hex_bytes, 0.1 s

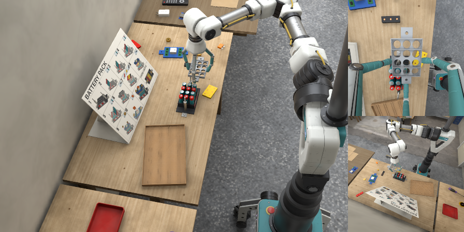R 27 1254 1210, 0 100 0, 74 0 -68, 84, tips 0 -47 199, 44 25 199, -41 24 199. Base. Camera 2176, -5 79 61, 100 6 0

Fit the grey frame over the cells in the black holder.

6F68287FF8008008009AB800800800800800800800800800800800800
